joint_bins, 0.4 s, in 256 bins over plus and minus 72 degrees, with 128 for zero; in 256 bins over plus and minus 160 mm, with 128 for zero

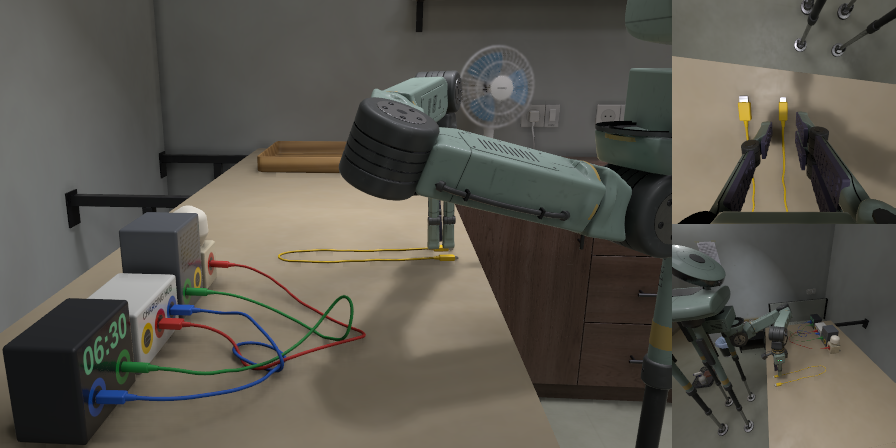R joints -24 103 72 130 66 94 65, 465 -238 48, -5 0 -100, -11 99 0, 30. Torso joints 561. Base. Camera 561 814 354, 8 -96 -26, -100 -8 0

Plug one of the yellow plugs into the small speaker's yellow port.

128 126 134 131 133 124 125 45 128 128 128 128
